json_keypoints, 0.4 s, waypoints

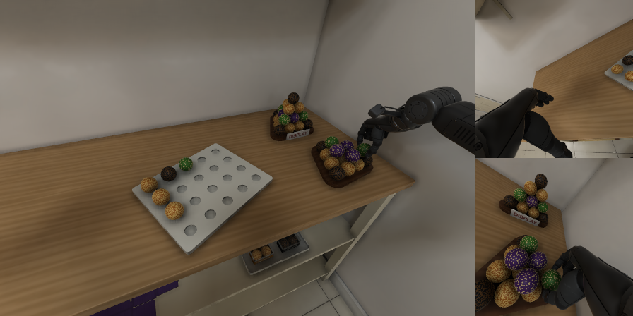R 537 -560 79, 0 0 -100, 97 -26 0, 26, tips 15 18 124, 15 72 125, 6 45 63, -10 43 56, -22 41 51. L 317 281 243, 0 0 -100, -88 -48 0, 96, tips 15 12 123, 21 -106 124, 4 -106 125, -13 -107 122, -28 -104 102. Base. Head -15 33. Camera 138 -24 452, 74 -21 -63, -25 -97 3
{"right": {"points": [537.4, -560.6, 198.6, 515.4, -554.5, 78.6, 559.4, -566.3, 78.6], "thumb": [14.8, 17.9, 124.4], "index": [15.4, 71.5, 125.3], "middle": [6.3, 45.5, 62.6], "ring": [-10.5, 42.9, 55.7], "little": [-22.0, 41.5, 51.1]}, "left": {"points": [317.1, 281.1, 362.7, 266.2, 253.1, 242.7, 368.1, 308.7, 242.7], "thumb": [15.1, 12.0, 123.1], "index": [21.1, -105.7, 124.2], "middle": [4.0, -106.2, 125.3], "ring": [-12.5, -106.9, 121.5], "little": [-28.1, -104.4, 102.2]}, "base": [0.0, 0.0, 0.000], "head": [-0.255, 0.570]}

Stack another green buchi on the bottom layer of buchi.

{"right": {"points": [538.4, -556.9, 195.1, 517.6, -551.2, 75.1, 559.4, -562.3, 75.1], "thumb": [14.9, 18.4, 124.4], "index": [15.5, 71.1, 125.3], "ring": [-10.2, 42.4, 55.9], "little": [-21.4, 41.0, 51.4]}, "left": {"points": [317.2, 280.9, 362.7, 266.3, 252.9, 242.8, 368.1, 308.4, 242.7]}, "base": [0.0, -0.1, 0.000], "head": [-0.257, 0.570]}
